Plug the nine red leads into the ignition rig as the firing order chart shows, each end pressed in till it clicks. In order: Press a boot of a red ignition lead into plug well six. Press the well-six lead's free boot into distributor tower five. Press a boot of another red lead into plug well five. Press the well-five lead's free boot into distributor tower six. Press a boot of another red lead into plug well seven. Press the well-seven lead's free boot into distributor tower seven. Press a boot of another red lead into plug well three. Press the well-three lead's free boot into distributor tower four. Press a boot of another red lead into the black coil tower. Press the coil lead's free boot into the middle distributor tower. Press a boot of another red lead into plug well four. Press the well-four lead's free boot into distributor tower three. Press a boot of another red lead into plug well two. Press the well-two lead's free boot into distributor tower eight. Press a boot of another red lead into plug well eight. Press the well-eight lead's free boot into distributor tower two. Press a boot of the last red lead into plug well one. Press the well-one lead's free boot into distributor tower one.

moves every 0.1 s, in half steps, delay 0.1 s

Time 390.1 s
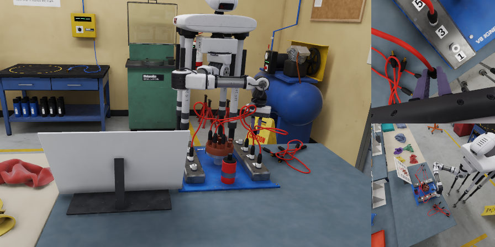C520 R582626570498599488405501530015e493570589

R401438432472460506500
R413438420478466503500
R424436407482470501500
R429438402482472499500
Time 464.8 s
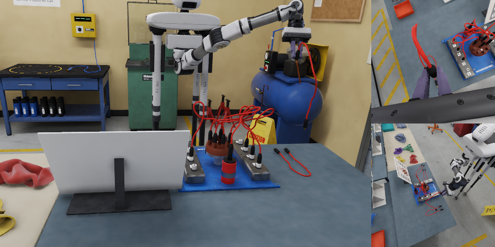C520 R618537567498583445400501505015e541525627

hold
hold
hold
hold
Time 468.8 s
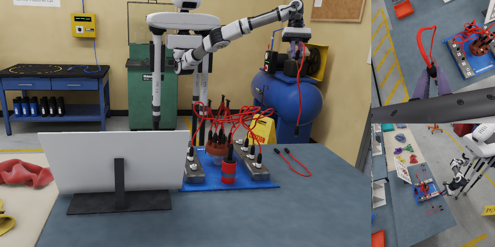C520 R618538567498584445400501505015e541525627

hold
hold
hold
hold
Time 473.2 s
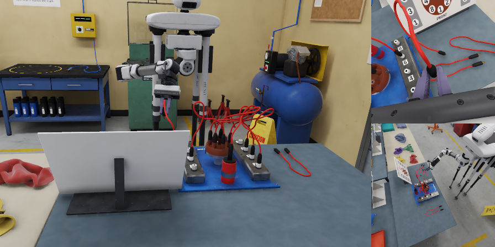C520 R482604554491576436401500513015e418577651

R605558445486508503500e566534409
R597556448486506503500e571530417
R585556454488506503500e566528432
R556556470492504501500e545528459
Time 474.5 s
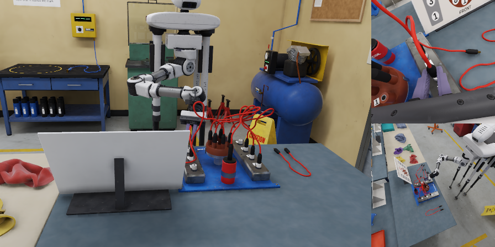C520 R507626539485567427402500520015e438589628

R498514498
R500512500
R502512500
R502512500
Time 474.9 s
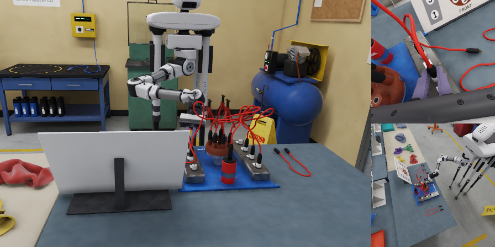C520 R507629539485566427402500520015e438591629

R500512500
hold
hold
hold
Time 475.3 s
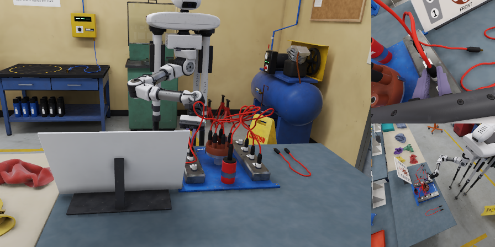C520 R507630539485566426402500520015e438593629

R500510500
R500516500
R500524498
R500528496e506506498
hold
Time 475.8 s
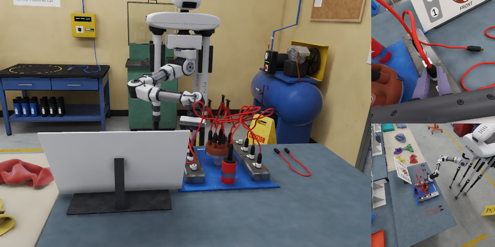C520 R507632539485566426402500520015e438594629

hold
R500506498
R500498500
R500496500
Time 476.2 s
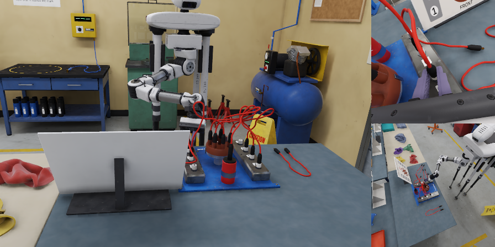C520 R507633539485566426402500520015e438594629

hold
hold
R500496500500500500510
hold
hold
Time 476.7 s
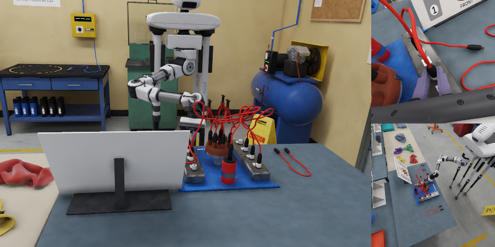C520 R507633539485567427402500520015e438593629

hold
hold
hold
R503492512
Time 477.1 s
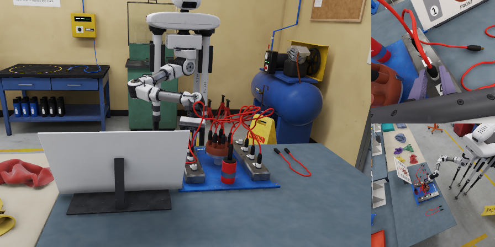C520 R507632539485566427402500520025e438593629

R506472534
R512448555508490499500e479470511
R515430575524474498500e461450523
R516420583538460497500e458436527
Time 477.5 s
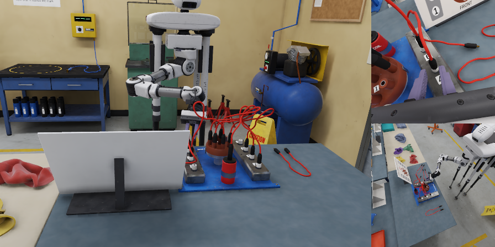C520 R509625547489569429401500515025e436591630

R514420585544452499500e466434524
R498438560546448503507
R471466522547448509500
R447498479547448511500
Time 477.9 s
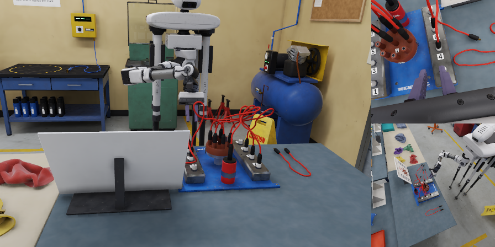C520 R509611561508588453402499481025e429578635

R432526448545448515500
R427542431543448519500
R427548425542448523500
R425548425538448528500
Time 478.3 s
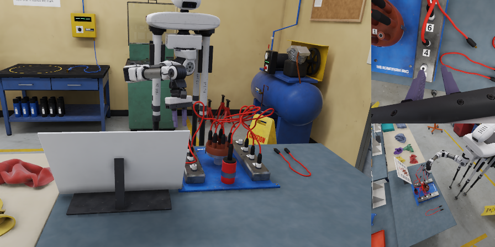C520 R496616551509599486416500446032e433574630

R425548425532448532500
R425548425528448536500
R425546425527448538500
R434552434523450539500
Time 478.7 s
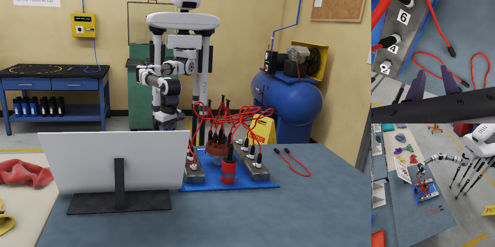C520 R478627533484598512445501417032e457571612

R449562449517454539500
R466566468510466531500
R485560485505480520500e543524487
R496546494501490510500
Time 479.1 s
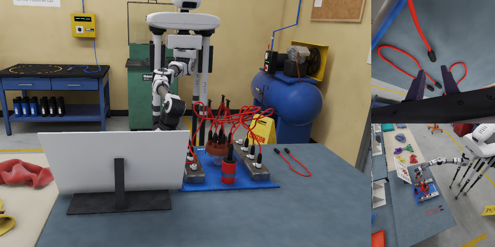C520 R471639526463592515465501406032e472575606

hold
hold
R500500500
hold
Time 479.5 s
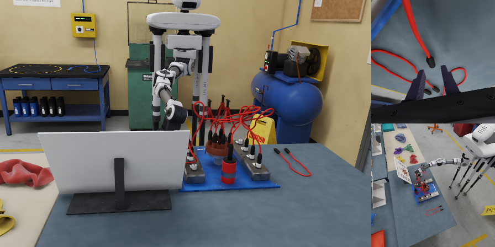C520 R471643526460591514468500405032e474577605

R498514500498502498500
R496534502498504496500
R496546504498502496500
R494542504
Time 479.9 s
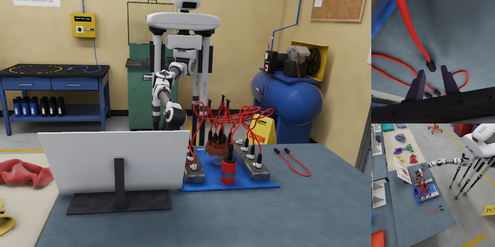C520 R471647526462591513467500406032e474578606

R496526502500500498468
hold
hold
hold
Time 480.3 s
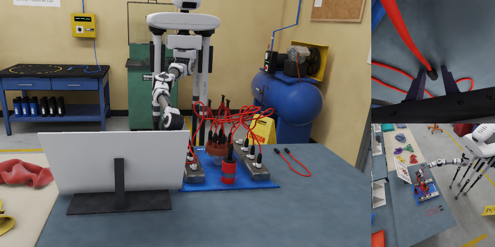C520 R470652527463592513467500406026e473582606

hold
hold
R502480504498502498500
R509442507498504496500
